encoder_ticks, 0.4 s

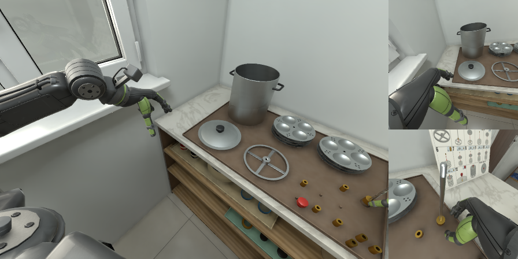R joints 50 66 -62 104 -145 80 -54, 518 -417 924, 38 18 -91, 22 -97 -10, 40, tips 15 20 124, 23 75 125, 6 75 125, -10 40 66, -21 39 59. L joints 58 88 -43 128 82 -61 61, 419 287 1112, 6 -41 -91, -99 -16 0, 96, tips 15 12 123, 23 -106 124, 6 -106 125, -10 -40 66, -21 -39 60. Torso joints 463. Base. Camera 98 33 1438, 67 29 -68, 40 -92 0
2619,2802,1346,3232,399,2959,1435,40,15,20,124,23,75,125,6,75,125,-10,40,66,-21,39,59,2705,3047,1554,3504,2981,1350,2737,96,15,12,123,23,-106,124,6,-106,125,-10,-40,66,-21,-39,60,463,0,0,2048

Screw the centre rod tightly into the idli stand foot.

2628,2740,1338,3143,383,2934,1413,25,15,29,123,23,68,125,6,69,124,-10,40,65,-21,39,58,2705,3047,1554,3505,2982,1350,2737,96,15,12,123,23,-106,124,6,-106,125,-10,-40,67,-22,-39,59,463,0,0,2048
